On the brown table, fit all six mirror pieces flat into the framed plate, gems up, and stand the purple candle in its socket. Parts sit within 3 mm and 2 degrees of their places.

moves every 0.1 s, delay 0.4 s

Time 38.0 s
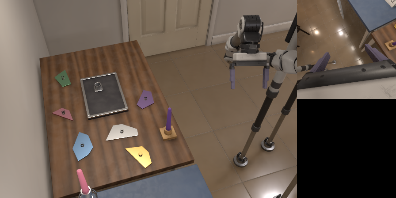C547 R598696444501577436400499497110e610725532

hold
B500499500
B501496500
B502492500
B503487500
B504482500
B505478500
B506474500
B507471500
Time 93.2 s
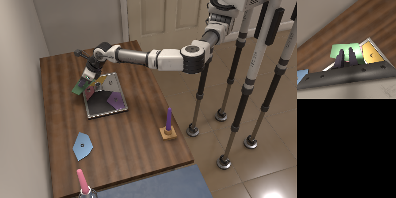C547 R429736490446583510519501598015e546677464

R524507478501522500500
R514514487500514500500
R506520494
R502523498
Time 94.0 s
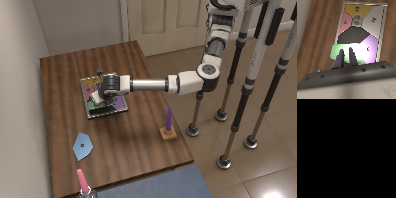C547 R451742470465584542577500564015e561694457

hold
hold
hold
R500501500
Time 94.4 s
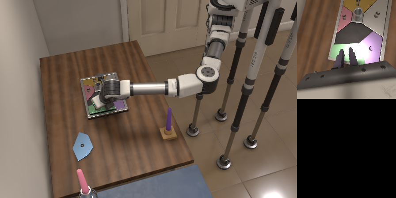C547 R451747470465584542577500564015e561697458

R500502500500501500500
R500504501
R500504501
R500505500
R500505499
R500505500
R500504500
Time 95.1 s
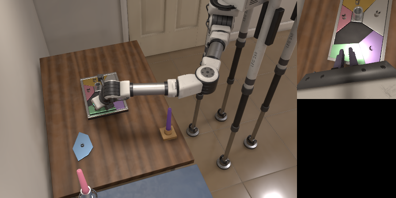C547 R451748470465584543578500563015e561698458

hold
hold
hold
R500500500500500500510
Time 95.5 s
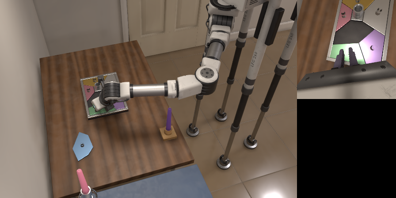C547 R451750470465584543578500563015e561699458

R500500500500500500509
hold
hold
hold
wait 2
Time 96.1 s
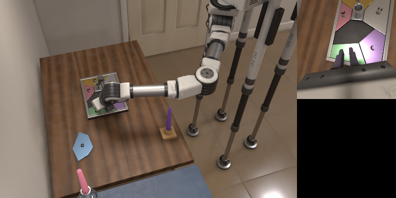C547 R451750470465584542578500563024e561699458

hold
R500493500
R500486500
R499479496500498500500
R498479491500495500512
R495485477500488500500
R491493463500480500500
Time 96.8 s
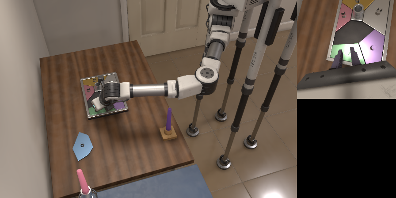C547 R451749470465584543578500563024e561699458

R487498446499472499500
R484499437499467499500
R483500432499464499500
R484501432499464499500
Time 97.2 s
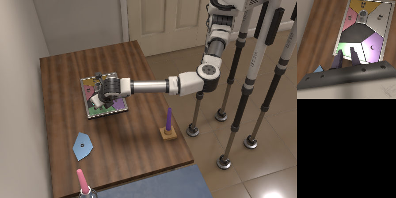C547 R449742464461584538570500571031e561694457

R486504439499468499500
R488506450499474499500
R492507468499483500500
R495504482499490500500
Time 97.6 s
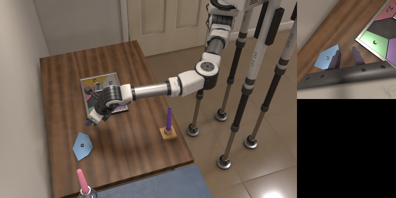C547 R443741439449584517532500595036e560691458

R498503493
R499501498500499500500
hold
R500500500
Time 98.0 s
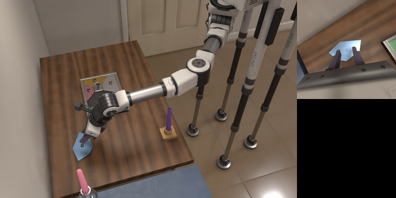C547 R439743422447585500501501600036e552690460

hold
R499502500
R498506500
R496512500
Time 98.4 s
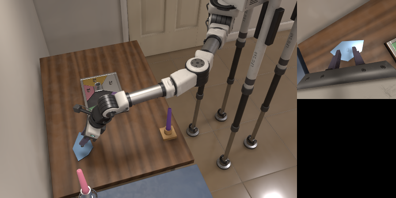C547 R439743421447585499499501600036e551690461

R495516500
R495517500
R496515500
R497510500500500500464
R498506500
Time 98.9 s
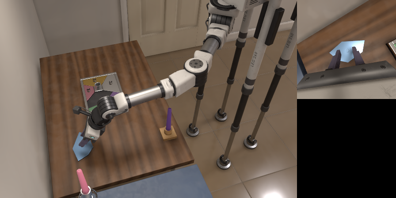C547 R438746420447585499499501600036e550691461

hold
R500501500
hold
hold
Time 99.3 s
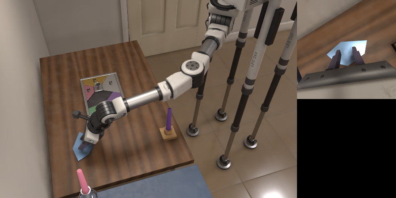C547 R437752420447585499499501600036e548694463

hold
hold
hold
R500492500
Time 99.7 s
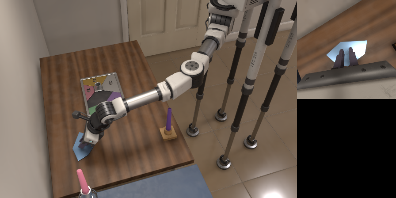C547 R436752420447585499499501600016e547695463

R500483502500498500500
R501472506500494500500
R502469513499488500500
R504474521499479500500
R505484529500471500500
R506493534501466500500
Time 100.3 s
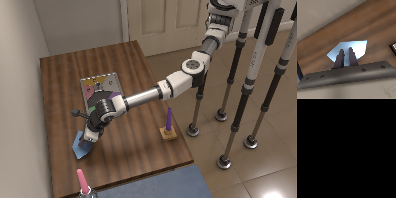C547 R436749421447585499499500600015e548693463

R507498535501465500500
R506500537500463500500
R507500538500461500500
R506499540500459500500
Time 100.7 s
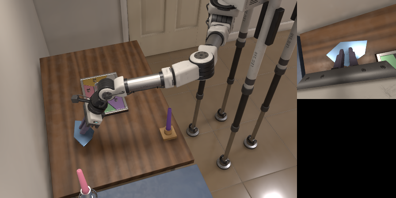C547 R438739430450585482467501595015e555681460

R507500540500458500500
R507499541500458500500
R507500541500459500500
R507499541501459500500
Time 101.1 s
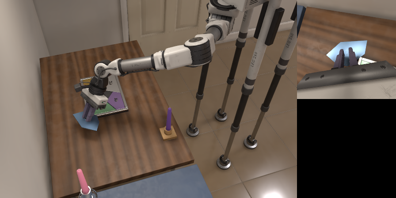C547 R441739445464584460426501567015e550668464

R507500541500459500500
R507500541500459500500
R507500541500459500500
R506500537500463500500
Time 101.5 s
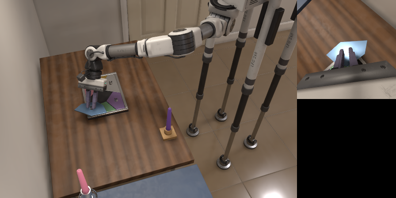C547 R443739459487584447403500523015e536665473

R505500532500469500500
R504502522500478500500
R502506513500486500500
R501512506
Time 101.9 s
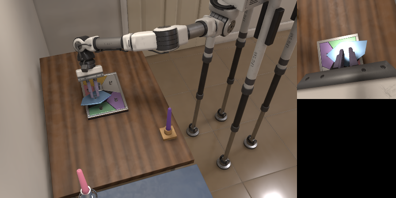C547 R446739477520584450408499461015e522669485

R500516502500498500500
R500516500
R500512500
R500506500
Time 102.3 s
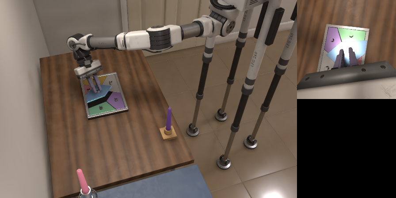C547 R447741485532585458422499437015e515673492

R500502500
hold
hold
hold
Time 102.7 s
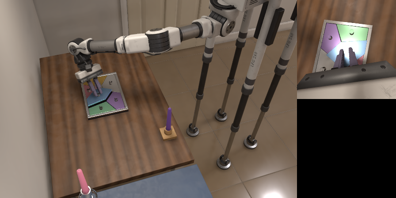C547 R447746485533585458422499437015e514676493

R500500499
R500502499
R501503499
R501504500
R500505500
R500506500
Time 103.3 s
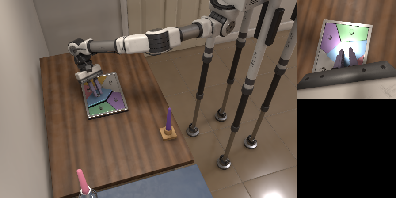C547 R447747485533585458422498437015e514677492

R500505500
R500503500
hold
hold
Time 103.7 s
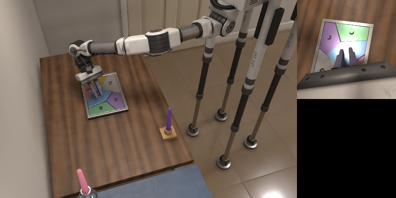C547 R447749485533585458422499437015e514678492

R500501500500501500510
R500501500500501500509
hold
hold
hold
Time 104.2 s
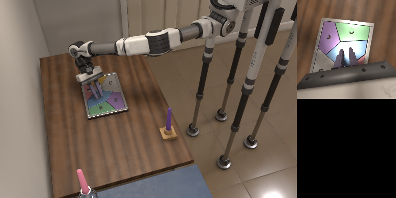C547 R447750485532585458422498437015e514678492

hold
hold
hold
R500490500
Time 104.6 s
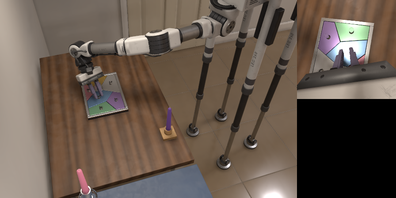C547 R447750485532585457422498438024e514678492

R502479499
R509464495500503500500
R520456489500506500524
R535450481501511500500
R548450475501514500500
R558451470501517500500
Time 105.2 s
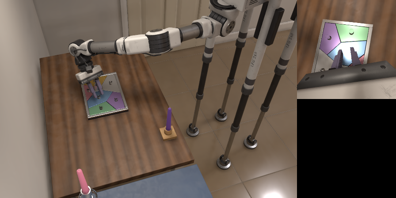C547 R448746485532585457422498438024e515676492

R562454468501518500500e577457465
R564462467501519499500e582476465
R564472466501520499500e584499464
R564485466501520500500e587507470
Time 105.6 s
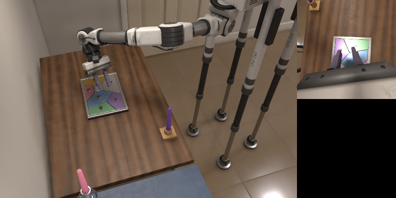C547 R460728479526585454414498449038e530660480

R564493465501519500500e590504480
R564499466501519500500e591515486
R563500467501519499500e591524493
R557501470501517499500e584524502
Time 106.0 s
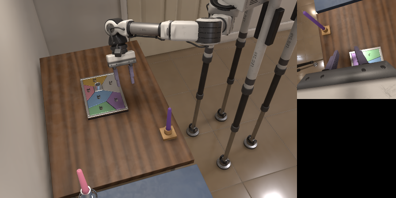C547 R485712466513585449404499473048e561650466

R549499474500515500500
R536499482500511500500
R523500488500507500500
R510501494
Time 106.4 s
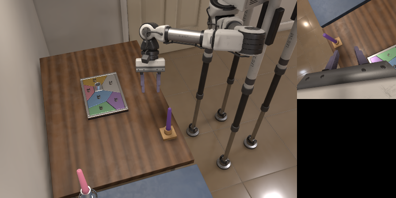C547 R507711454501586449400499496048e598655459

hold
hold
hold
R500504498
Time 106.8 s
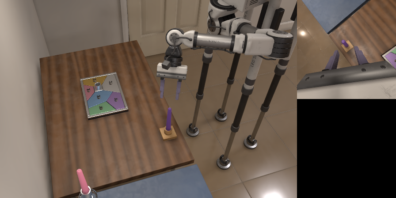C547 R525711445492586450401499516048e621661463

R500510495
R499520490
R498527486
R497531484500500499500
R497531484
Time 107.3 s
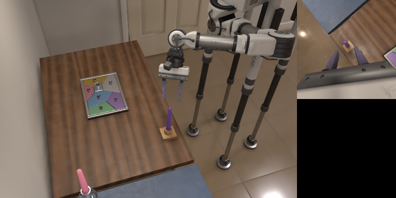C547 R527711444491586450401500517048e622661464

R498527487
R499521490
R499514493
R499508495
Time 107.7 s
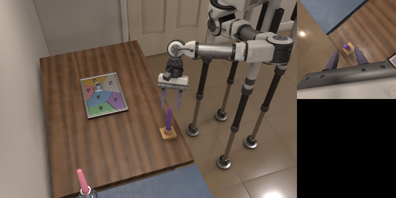C547 R526721439492586450401500517048e621666462

R499504498
hold
R500500500
R500500500500500500460
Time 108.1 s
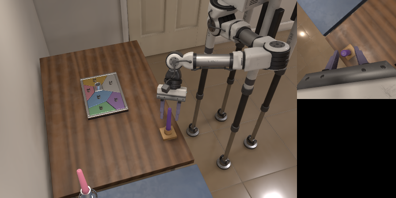C547 R526729434492586450401501517048e620671460

R500500500500500500460
R500500500500500500460
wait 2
R500500500500500500463
hold
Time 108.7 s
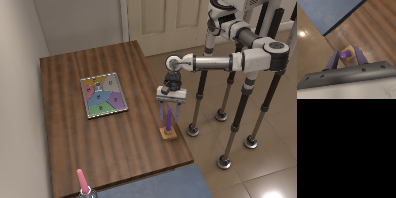C547 R525731434492586450401501517048e620671460

hold
hold
hold
R500492500
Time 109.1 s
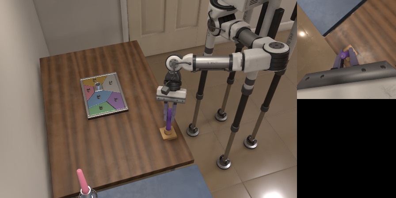C547 R525731434492586450401501517017e620671460

R500484500
R500477500
R500475501
R497481503500501500500
R492489506500502500500
R481496515500505500500
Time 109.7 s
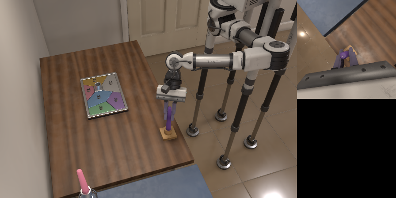C547 R525729434492586450401501517016e620670460

R469499525500508500500
R455500536500512500500
R446500543500515500500
R442500547500516500500
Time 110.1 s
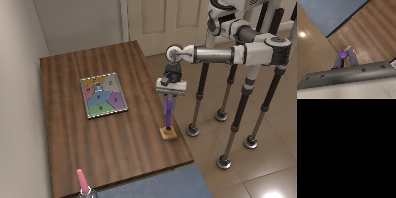C547 R524721435491586450402500518016e619666461

R442501548500516500500
R441501548500516500500
R441500548500516501500
R441499548500516501500
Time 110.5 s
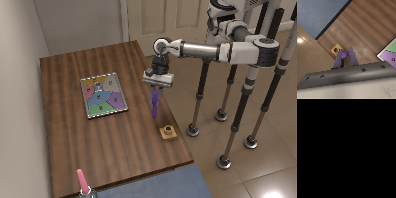C547 R508720448484586452405501532016e606665457

R441500548500516500500
R441500548500516500500
R441500548501516500500
R444500545501515501500
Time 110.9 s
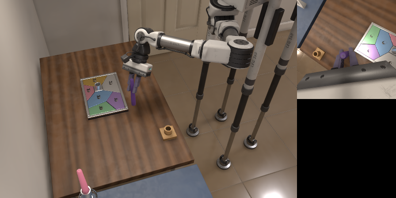C547 R484721467474586456415501552016e582665456

R449500541500514501500
R461502532500511501500
R473503522500508500500
R486503511
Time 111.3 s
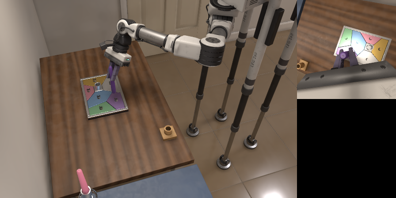C547 R461720486466586463428501569016e558666461

R494501504500502501500
R499501500
hold
hold
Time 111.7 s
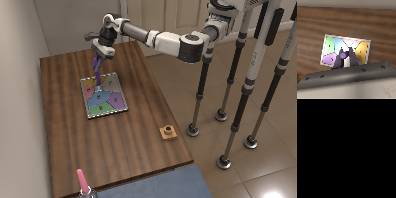C547 R444721500460586469440501580016e543668468

hold
hold
R501502500
R501504499500500499500
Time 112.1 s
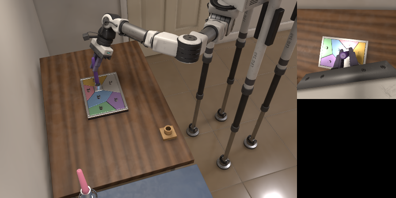C547 R442722501459586470441501581016e542668468

R500507499
R500509500
R500511500
R500512500
R500513500
R500512500
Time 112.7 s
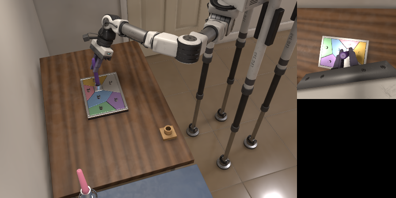C547 R443723501459586470441501581016e542669468

R500509500
R501506500
R501504500
hold
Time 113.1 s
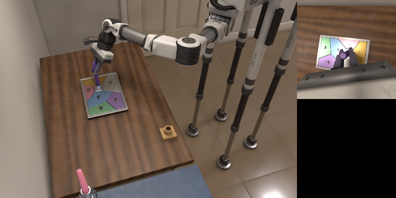C547 R443728501459586470441501581016e541671468

hold
R500502500500500500532
hold
hold
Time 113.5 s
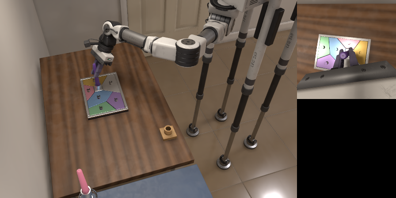C547 R443730501459586470441501581016e541673468

hold
R500500500
hold
R501497501
R503493502
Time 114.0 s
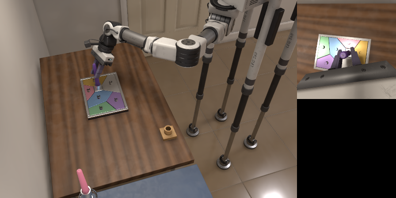C547 R443731501459586469441501581033e541673468

R510484506
R519474511
R530465516
R540459520
